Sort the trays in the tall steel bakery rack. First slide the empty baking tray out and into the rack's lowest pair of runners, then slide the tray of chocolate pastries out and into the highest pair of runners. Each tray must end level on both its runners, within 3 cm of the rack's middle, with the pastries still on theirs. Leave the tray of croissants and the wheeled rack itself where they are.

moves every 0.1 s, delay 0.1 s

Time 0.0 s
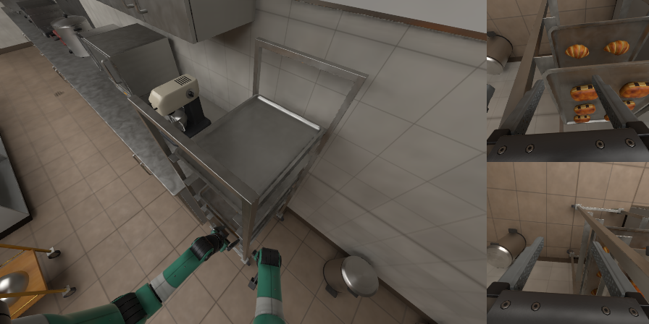C556 R520712260500600500426500567080e513607217 L486711291532588536426500568080e429632228 E542556

hold
B495502500
B483508499
B469516498
B458521498
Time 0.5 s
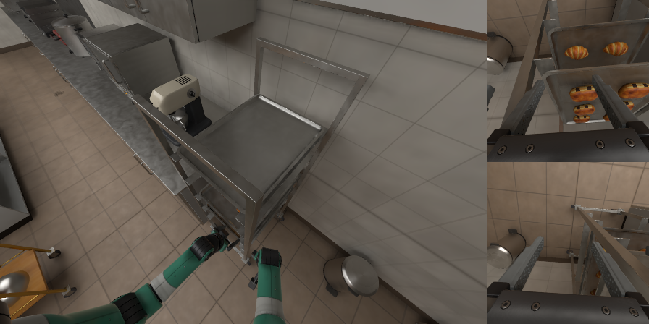C556 R521712260500600500426500567080e513607217 L487711291532588536426500567080e429632228 E542556

B456522498
B462518498
B477511499
B491506500
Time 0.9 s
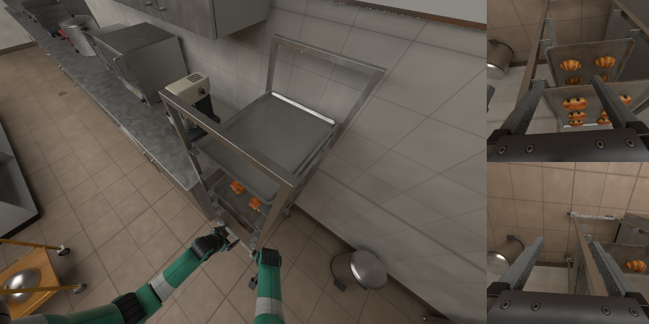C556 R520712260500600500426500567080e513607217 L486711291532588535426500568080e429632228 E542556

B496509500
B492519500
B485531500
B480541500
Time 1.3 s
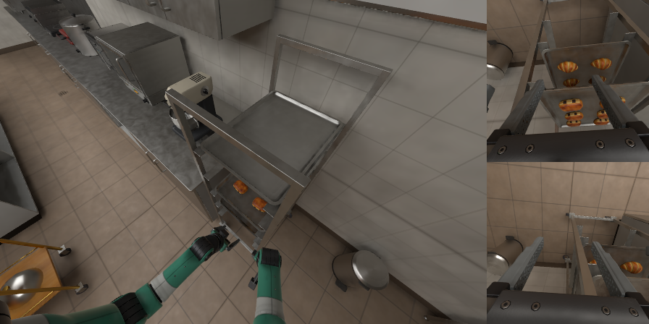C556 R521712260500600500426500567080e513607217 L486711291532588536426500567080e429632228 E542556

B475549500
B472556500
B469561500
B468563501
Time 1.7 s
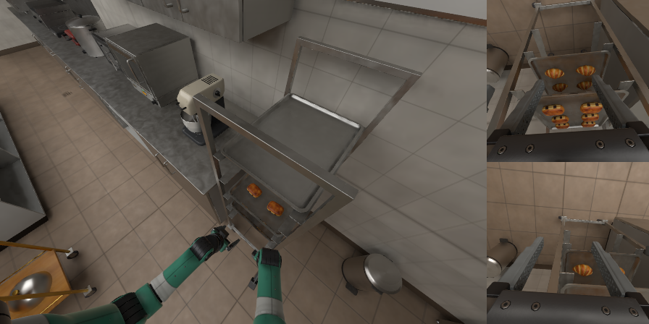C556 R520712260500600500426500567080e513607217 L486711291532588536426500567080e429632228 E542556

B467563501
B468562501
B470559500
B473554500
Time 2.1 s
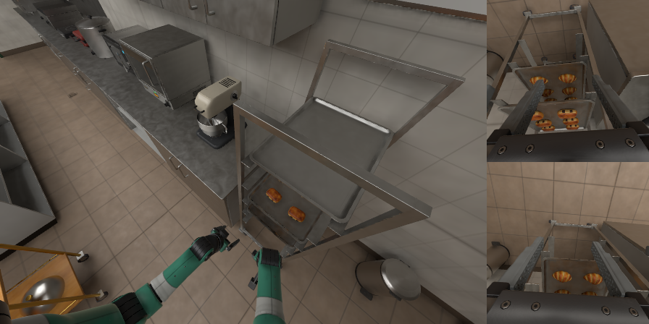C556 R520712260500600500426500567080e513607217 L486711291532588536426500567080e429632228 E542556

B477547500
B481538500
B486529500
B491518500
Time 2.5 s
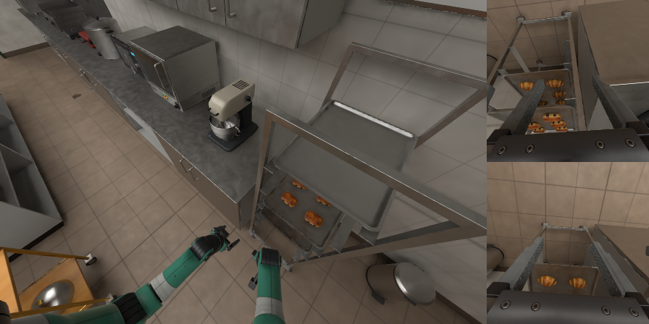C556 R520712260500600500426500567080e513607217 L486711291532588536426500568080e429632228 E542556

hold
hold
hold
hold
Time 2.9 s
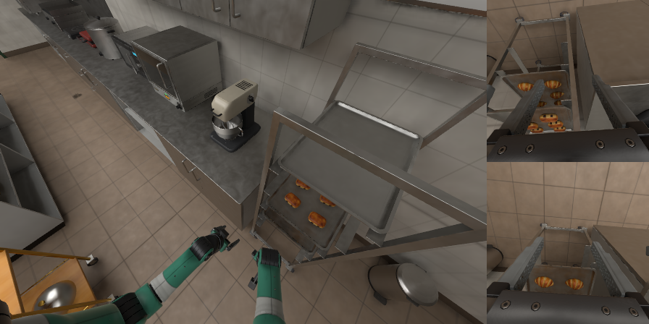C556 R521712260500600500426500567080e513607217 L486711291532588536426500567080e429632228 E542556

hold
E497500
E479502
E449505
E413509
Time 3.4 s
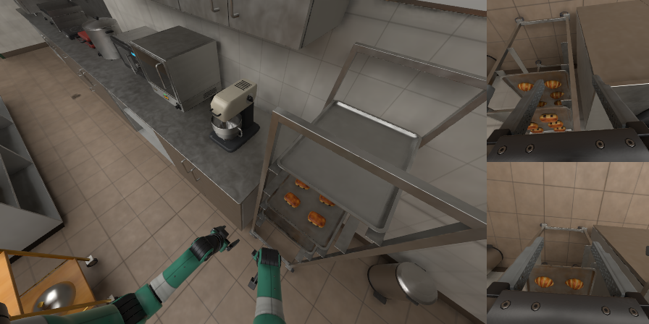C556 R519712261500600500424500565080e514607218 L484711291531588537424500565080e429632226 E540556

E385512
E373513
E381513
E406510
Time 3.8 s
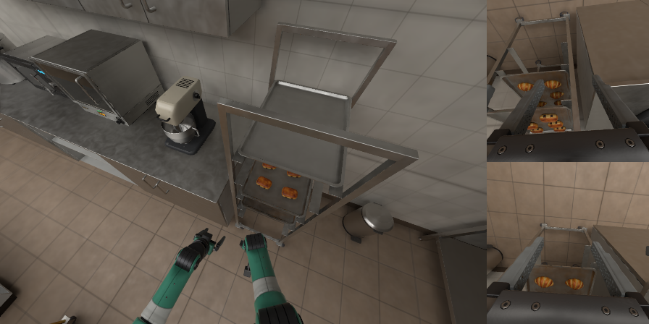C558 R506711267500600500404500526080e519607226 L461710279513588546404500526080e439631197 E515558

hold
hold
hold
hold
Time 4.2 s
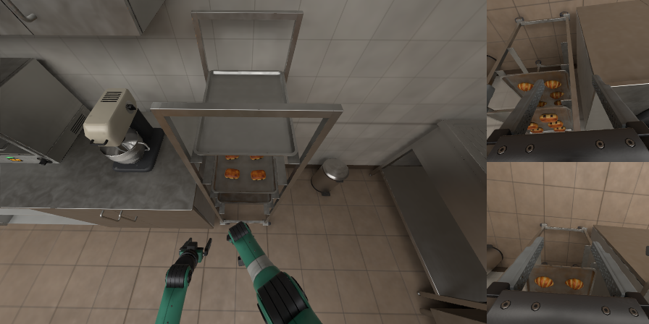C560 R497711268500600500400500501080e520606231 L451709268500588548400500501080e450631183 E500560

hold
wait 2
R508504512507498499464e508513491 L493493508504500504464
R516508526514496499500e516521485 L485484517509501508500
R528510542524494498500e525532475 L476471528515502514500
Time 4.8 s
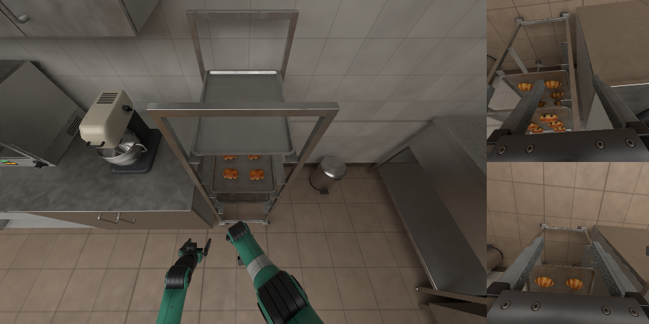C560 R498711269501600503400501500069e522609229 L449708269498587550400498501073e450631182 E500560

R535507551530492497500e529533472 L471461535519502518500
R539498554534491496500 L471452538522503520500
R540488551536490495500 L475447538524504521500
R538475546536489494500 L480442537524506521500
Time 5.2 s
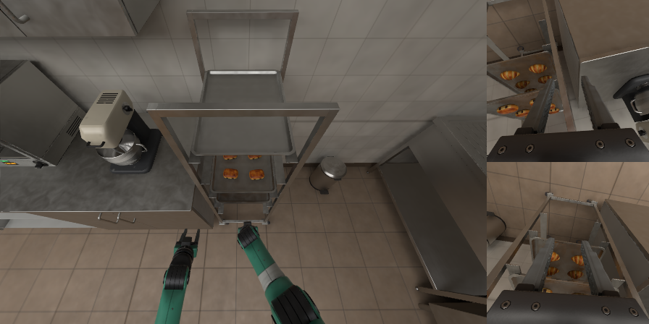C560 R509713286502594535401505491044e532620219 L440695281485572567402478501044e450631181 E500560

R535465540535488493500 L485440535523507520500
R531454535534488491500 L491438533523508520500
R528446530534488490500 L496437531522509520500
R524439524533487489500 L503437528522510520500
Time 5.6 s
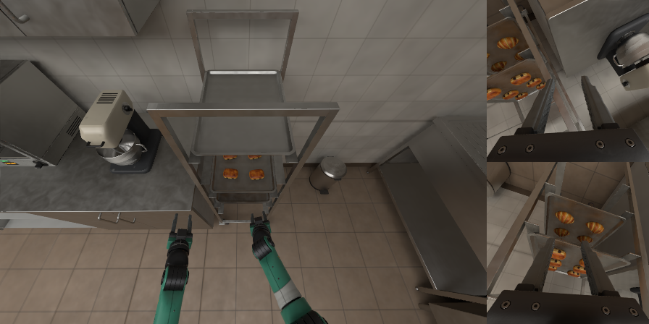C560 R521701299502573569403519483044e541627206 L436675292477547585410456500044e450631181 E500560

R520434520532487488500 L508438527520511519500
R515430517531486486500 L513440525519512519500
R510428514530486485500 L517442523518512519500
R506427512528486484500 L522445521517513520500
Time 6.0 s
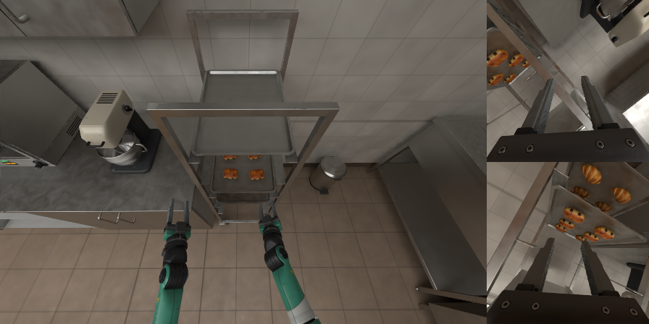C560 R527680306497544590411539478044e546630195 L439655301482521596422437499044e450631182 E500560

R502428510527487483500 L526447520516514520500
R499430509525487481500 L529452519515515520500
R496433509524487479500 L531456518514515520500
R494438508522487478500 L533462516512515520500
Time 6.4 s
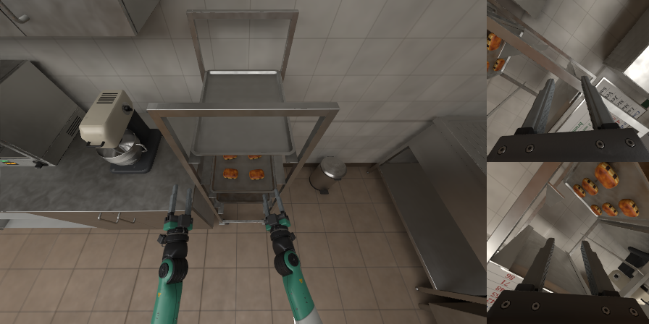C560 R528657309489517598424562480044e548631191 L448637308495500600439421497044e450631186 E500560

R493442509520488478500 L534468515510515520500
R493448510518488477500 L535473515507515520500
R492453511516489475500 L536478515505515521500
R493460513514490474500 L535484515504514521500
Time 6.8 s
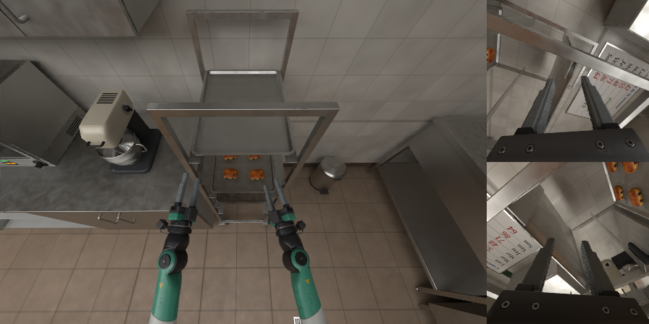C560 R526638312477499597446584488044e549630193 L459627313514489598458409496044e450630192 E500560

R494466514512491473500 L534489514503514522500
R497473516510492472500 L531494514502513522500
R501478517509493472500 L529498514500512522500
R504485516506494475500 L523501513499510520500
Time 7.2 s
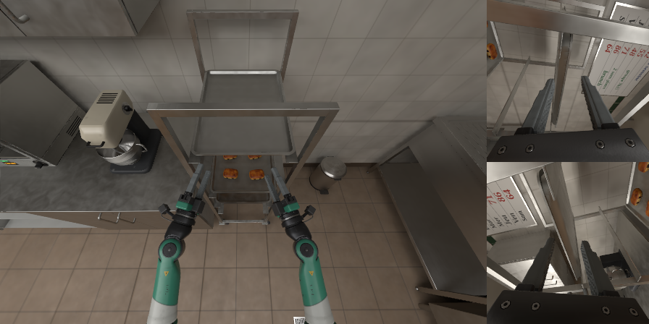C560 R524627317465496594477597496044e549629199 L471623318531492595482402498044e450629200 E500560

R505490514504496479500 L517503511498508516500
R504495509502498487500 L509503507499505510500
L504502503499502505500
R501500501500500498500
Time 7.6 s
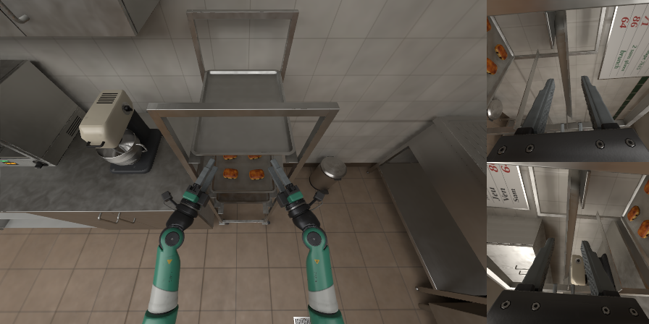C560 R525624321461500592499600500044e550628204 L476624322540499592499400500044e450628204 E500560

hold
hold
hold
R499500513 L499500513
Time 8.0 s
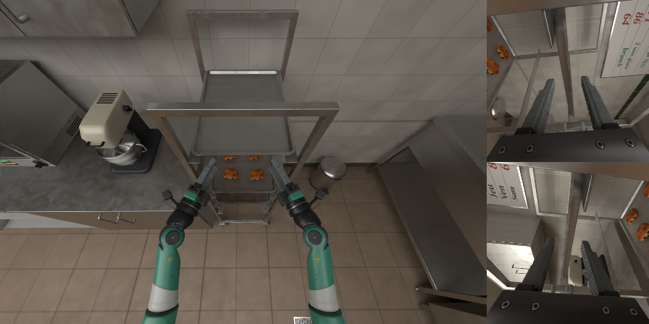C560 R525624322461500592500600500044e550628204 L476624322540500592500400500044e450628204 E500560

R498501526 L499501527
R498501542500499501500 L499501542
R498501548 L498501548
R499502546 L498502546
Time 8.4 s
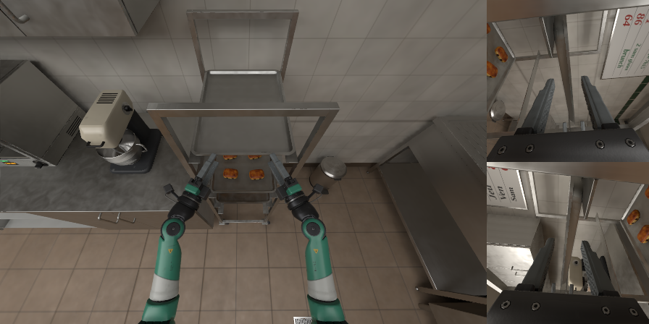C560 R525624330460500592500600500044e550624215 L476624331540500591500400500044e450624215 E500560

R499501540 L498502540
R499502525 L499502525
hold
L500501503
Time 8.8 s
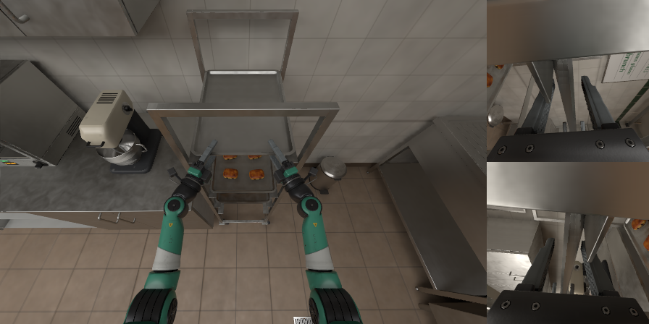C560 R524624343460499591499600500044e550618226 L476624343540500591500400500044e450618226 E500560

R500501500500500499460 L500501500500500500460
R500500500500500500460 L500500500500500500460
R500500500500500500460 L500500500500500500460
R500500500500500500471 L500500500500500500464
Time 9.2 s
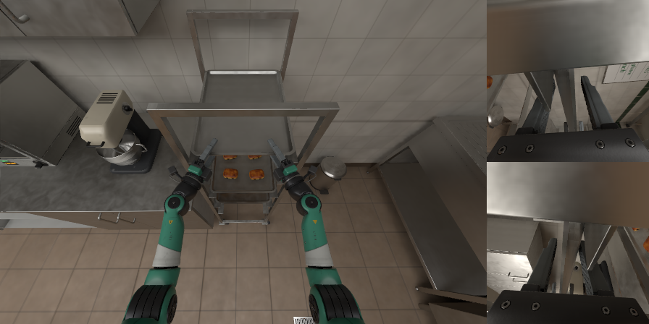C560 R524625343460500591500600500022e550618226 L476625343540500591500400500028e450618226 E500560

hold
hold
hold
hold
hold
